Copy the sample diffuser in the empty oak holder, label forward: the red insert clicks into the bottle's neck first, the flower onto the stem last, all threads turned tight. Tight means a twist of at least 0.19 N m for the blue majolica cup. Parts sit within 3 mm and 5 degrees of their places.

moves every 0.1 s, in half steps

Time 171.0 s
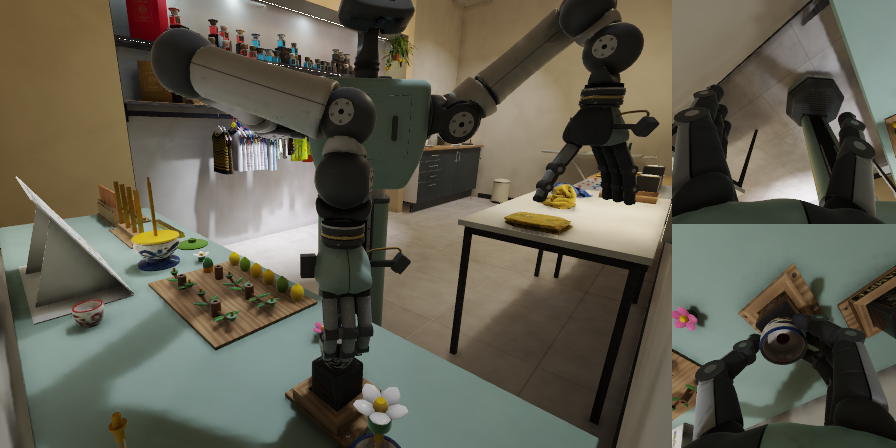C515 R500570365499600495519495402048t500466645i523518646m500531647r477524647e440473401 L608522406499600500400499492126t500576645i523426647m500426647r477426647e637429474

hold
Rt500517496r500492498
Rt500510500i500508503m500496501r500500502
Rt500492505i500537505m500509503r500524505
Rt500470504i500566494m500529503r500561494
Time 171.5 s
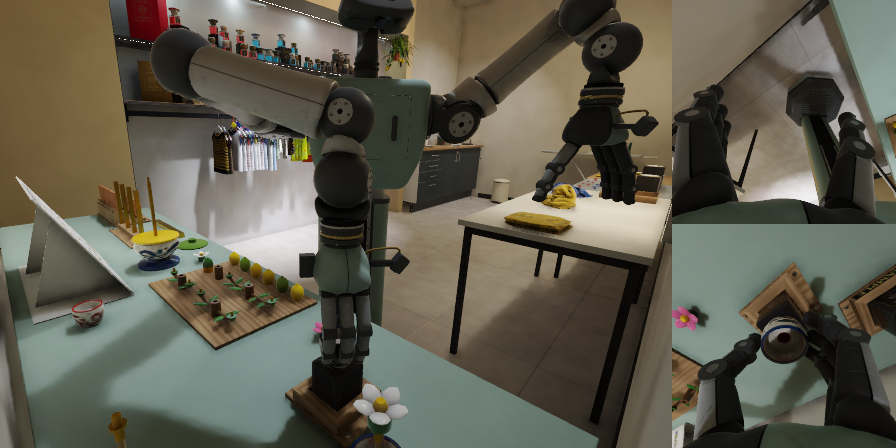C515 R500570365499600495518495402056t500463647i523541651m500537649r477537651e440473401 L607522406499600500400499492126t500576645i523426647m500426647r477426647e637429473

Rt500461500i500570481m500534500r500570482
R499498502t500467496i500547480m500527497r500544484
Rm500518496r500518489
Rt500493497i500509493r500512491
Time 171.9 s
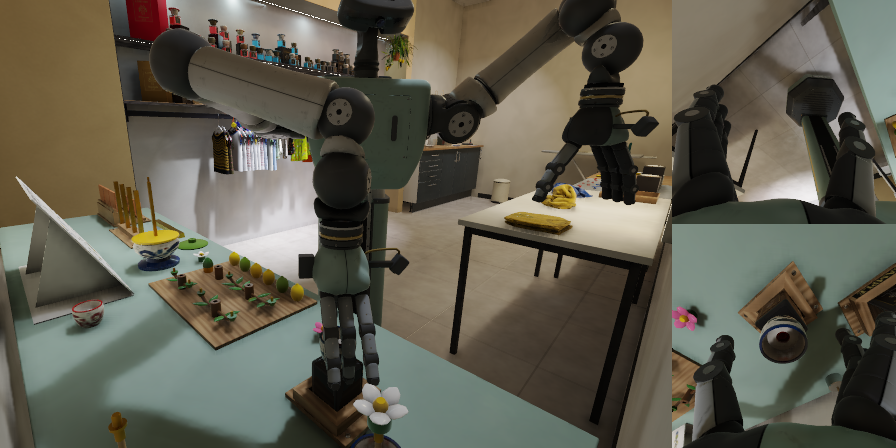C515 R500570365499600495518495402126t500428646i523599632m500571647r477594636e440473401 L607522406499600500400499492126t500576645i523426647m500426647r477426647e637429473

Rt500496499r500509493
R499496502t500499499m500499499r500507495 L496498503
R499484502t500503499m500494500 L488498509
R499464502t500507499m500491500e502474505 L479498518
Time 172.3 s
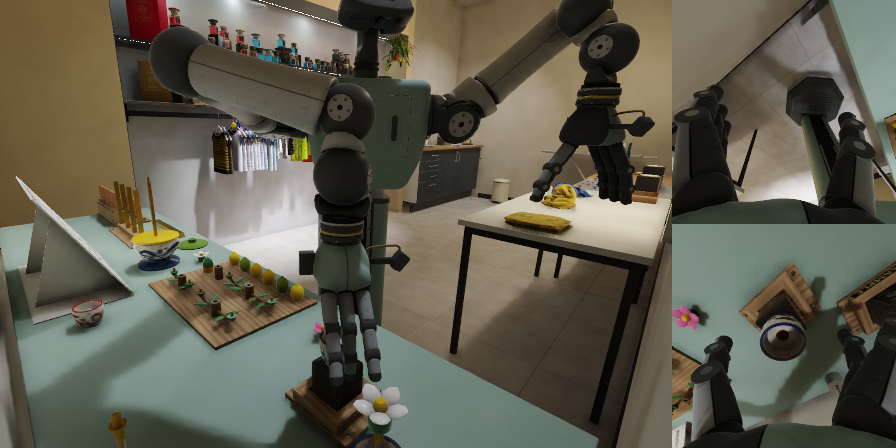C515 R500567365499600495518495402122t500429645i523602630m500569647r477603629e440472401 L606522407499600500400499492126t500576645i523426647m500426647r477426647e637429474

R497432501t500504500m500496500e501440514 L466498529
R498410504t500503500m500496500e502434517 L458498534
R501406503t500503500m500497500e503438520 L466498529
R499420502e509440521 L478498520
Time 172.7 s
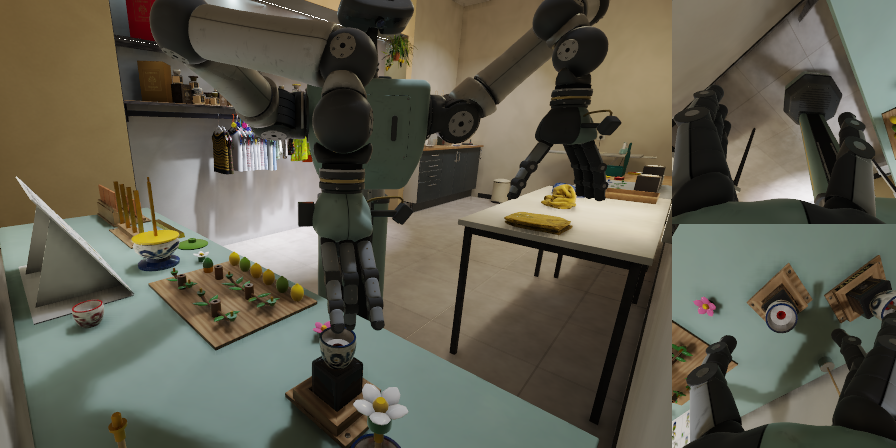C515 R500549365499600495518495402112t500434645i523602629m500563647r477603629e440459405 L599522413499600500400499492126t500576645i523426647m500426647r477426647e637428476

R498442499t500500499m500499500e509454516 L488498509
R499466502500500500500t500504501i500499501m500492501r500498502e504476509
R499484502t500500499i500501500m500500499r500499500
Rt500503500m500497500
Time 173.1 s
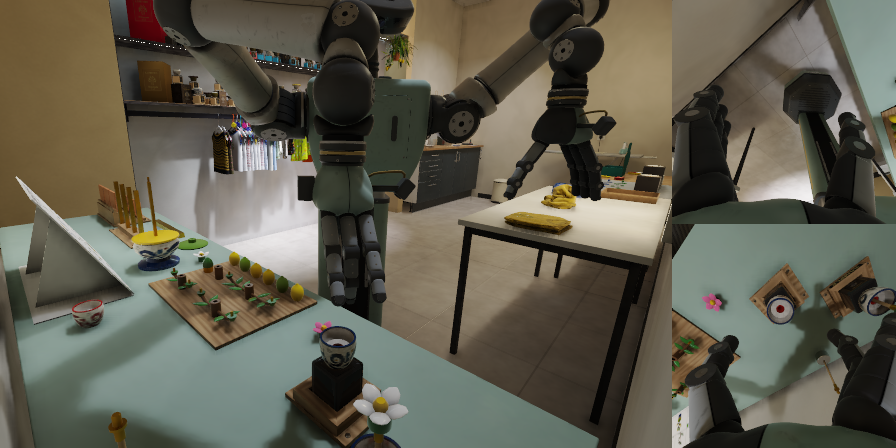C515 R500543365499600495518495402106t500435645i523603629m500560647r477601631e440452408 L598522413499600500400499492126t500576645i523426647m500426647r477426647e637428476

Rt500500499m500504499r500501499
Rr500502498
Rt500499500 B500500501
Rr500504496 B504504511
Rr500503497 B511509528
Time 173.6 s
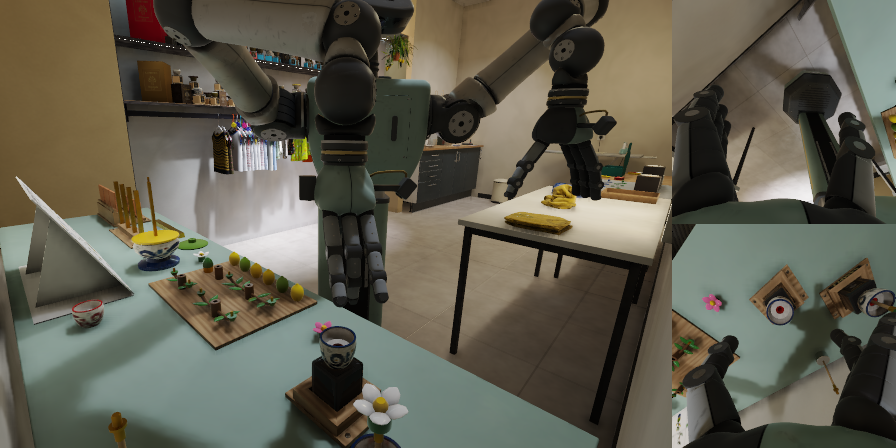C515 R502543364500600495519495402109t500435645i523601630m500562647r477599632e442452406 L599522414499600500400499491126t500576645i523426647m500426647r477426647e638428477

Rr500503498 B517514543
B519516549
Rr500504496 B518515545
Rr500502498 B512510530
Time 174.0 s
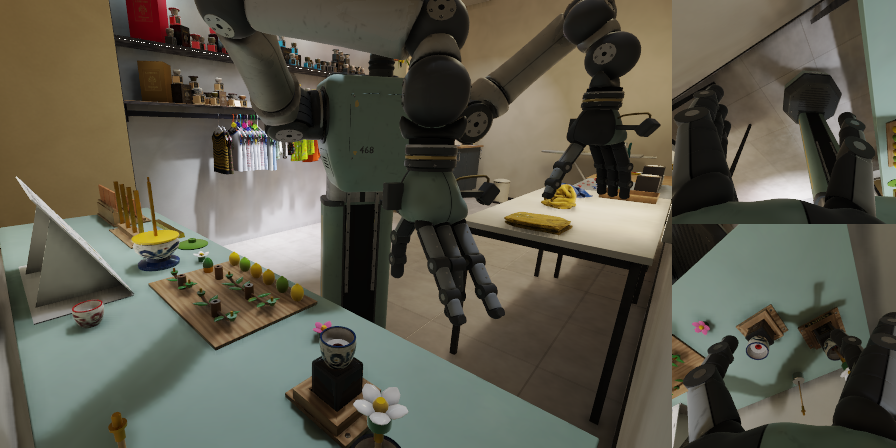C515 R529543356500600495532496405110t500435645i523601630m500562646r477601630e464452390 L619523418499600500403499478126t500576645i523426647m500426647r477426647e648428486

B505504512
hold
hold
hold
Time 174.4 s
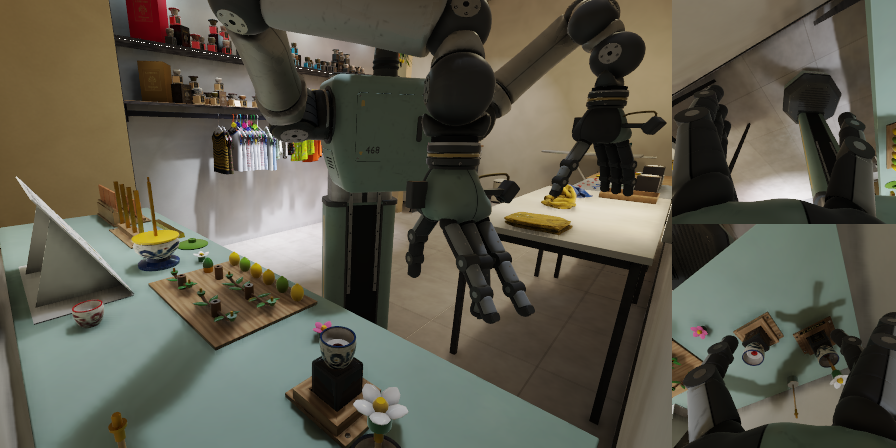C515 R532542356500600495534495406110t500435645i523601630m500562646r477602629e466452388 L621521420499600500403499476126t500576645i523426647m500426647r477426647e649428488

hold
hold
hold
hold
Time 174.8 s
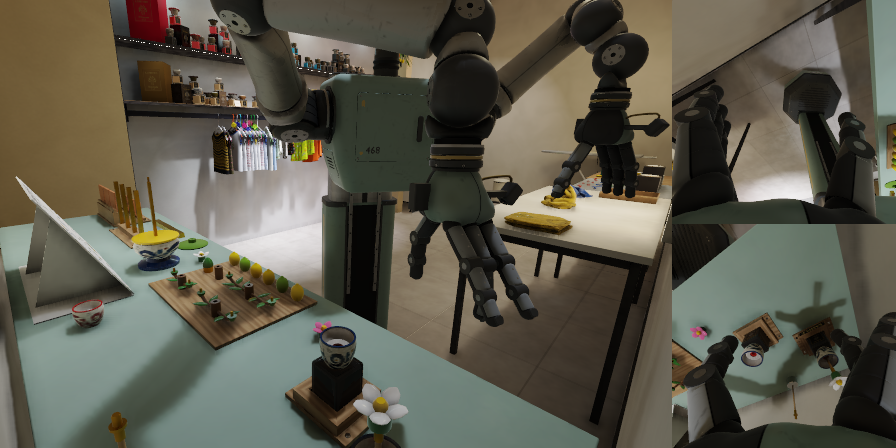C515 R533543356500600495534495406110t500435645i523601630m500562646r477602629e467452388 L622522420499600500403499476126t500576645i523426647m500426647r477426647e649428488

hold
hold
R489496496500496500500t500503500m500497500
R474492490500488500500t500506500m500494500
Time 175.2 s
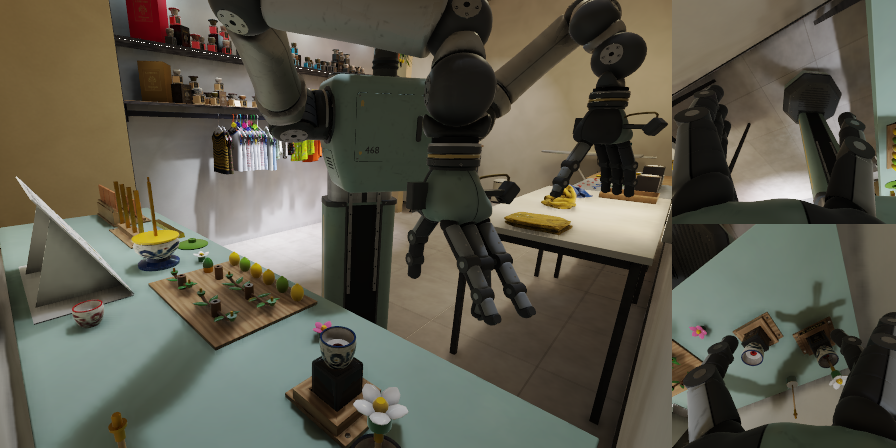C515 R532543355500600495535495406109t500436645i523601630m500562646r477602629e466452388 L622522420499600500403499476126t500576645i523426647m500426647r477426647e649428488

R449486481500478500500t500509500m500491500
R426480473500470500500t500510500m500489500
R407480465500462500500t500508500m500489500e438488518
R400482461498456499500t500507500m500489500e438488521
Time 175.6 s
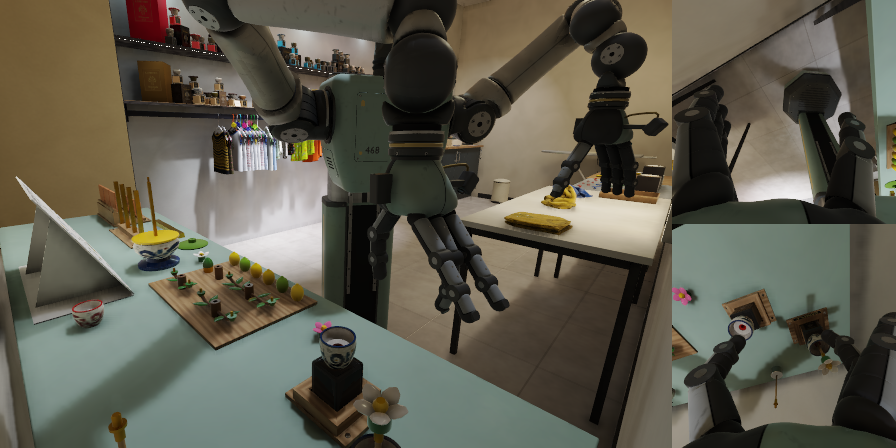C515 R517539349501600495555495417087t500445645i523601630m500550646r477602629e455450391 L621522420499600500403499476126t500576645i523426647m500426647r477426647e649428488

R397484459498454499500t500506500m500489500e438494521
R397490459498454499500t500507500m500488500e445498520
R395496458498454499500t500508500m500488500e451502519
R397502459498456499500t500509500m500489500e460506515
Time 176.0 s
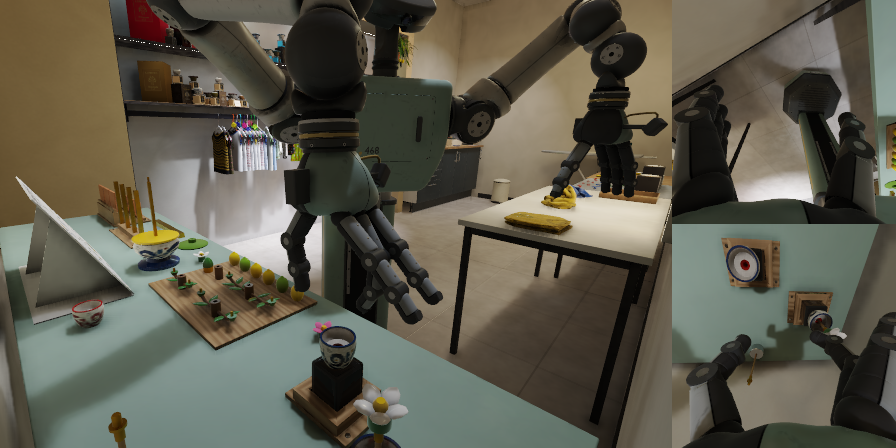C515 R498537341504600495577494437070t500451645i523601630m500538646r477602629e441449396 L621522420499600500403499476126t500576645i523426647m500426647r477426647e649428488

R395508458498454499500t500509500m500495500e466508511
R397512459498454499500t500509500m500496500e471520502
R397518459500454500500t500509500e480528496
R399524460500456500500t500510500e491526491
